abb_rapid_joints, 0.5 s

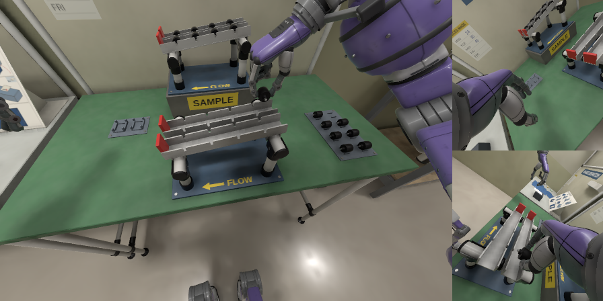R joints 98 48 -40 99 104 -96 -34, 479 -170 1076, 1 -1 -100, 9 100 -1, 13, tips 15 27 124, 16 65 125, 6 45 63, -10 43 56. L joints 152 93 -96 125 94 -78 18, 409 330 1097, 0 0 -100, -96 29 0, 46, tips 15 -16 124, 24 -77 125, 7 -77 126, -10 -40 66. Torso joints 406. Base. Head -11 52. Camera 168 -14 1278, 60 -12 -79, -20 -98 0
T_ROB_R: MoveAbsJ [97.6,47.9,-40.4,99.1,103.7,-95.8,-34.4], vmax, fine, tool0;
T_ROB_R: g_MoveTo 13.2;
T_ROB_R: Set_thumb [15.1,26.5,124.0];
T_ROB_R: Set_index [15.6,64.8,125.3];
T_ROB_R: Set_middle [6.2,44.7,63.2];
T_ROB_R: Set_ring [-9.9,42.5,56.2];
T_ROB_L: MoveAbsJ [151.5,92.7,-96.1,125.3,93.9,-77.5,17.9], vmax, fine, tool0;
T_ROB_L: g_MoveTo 45.5;
T_ROB_L: Set_thumb [14.8,-16.3,124.5];
T_ROB_L: Set_index [23.9,-76.6,125.4];
T_ROB_L: Set_middle [6.6,-77.0,125.5];
T_ROB_L: Set_ring [-9.9,-40.0,65.9];
Set_torso [405.6];
Set_base [0.0,0.0,0.0];
Set_head [-11.4,52.3];

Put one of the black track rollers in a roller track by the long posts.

T_ROB_R: MoveAbsJ [94.5,46.8,-41.1,100.1,103.0,-94.1,-37.0], vmax, fine, tool0;
T_ROB_R: g_MoveTo 0.0;
T_ROB_R: Set_thumb [16.1,38.9,120.5];
T_ROB_R: Set_index [17.3,52.2,121.5];
T_ROB_R: Set_ring [-9.9,42.6,56.2];
T_ROB_L: MoveAbsJ [151.5,92.7,-96.1,125.2,93.9,-77.4,17.8], vmax, fine, tool0;
T_ROB_L: g_MoveTo 45.9;
T_ROB_L: Set_thumb [14.7,-16.6,124.5];
T_ROB_L: Set_index [23.8,-76.0,125.4];
T_ROB_L: Set_middle [6.6,-76.4,125.5];
T_ROB_L: Set_ring [-9.9,-40.1,65.8];
Set_head [-11.5,52.3];
